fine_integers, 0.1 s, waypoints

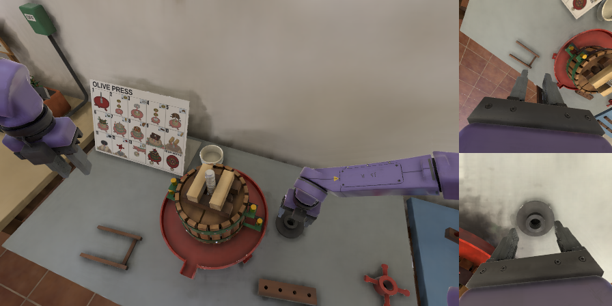R 401 -207 67, 0 0 -100, -39 -92 0, 74. L 390 331 363, 0 0 -100, 17 -98 0, 32. Base. Head 0 52. Camera 125 0 754, 62 0 -79, 0 -100 0
40114,-20729,6720,-30791,6184,18,7416,38978,33065,36267,-31282,-2753,-56,3214,0,0,0,13,9067

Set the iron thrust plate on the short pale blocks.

40137,-20734,3804,-30779,6177,-16,7416,39006,33113,36249,-31324,-2803,-4,3214,26,1,6,22,9040
